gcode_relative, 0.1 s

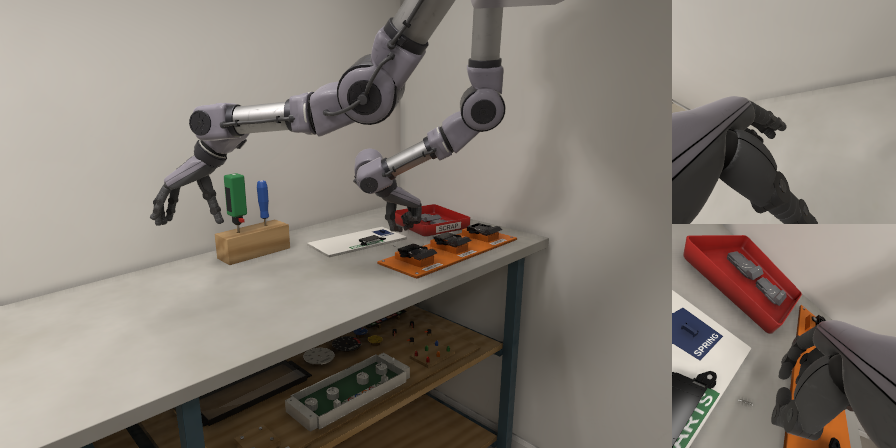R 214 -409 843, -6 7 -100, -78 -63 1, 2, tips 15 35 108, 22 59 110, 5 43 74, -11 40 66, -27 38 60. L 623 5 996, 0 0 -100, -100 0 0, 96, tips 15 12 123, 26 -105 124, 5 -106 125, -16 -106 122, -40 -102 103. Base. Camera 114 1005 1298, 19 -94 -29, -98 -19 -3

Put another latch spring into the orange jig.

T1 G91 G1 X2.3 Y1.3 Z-9.9 A0.0 B0.0 C0.0 S1.6
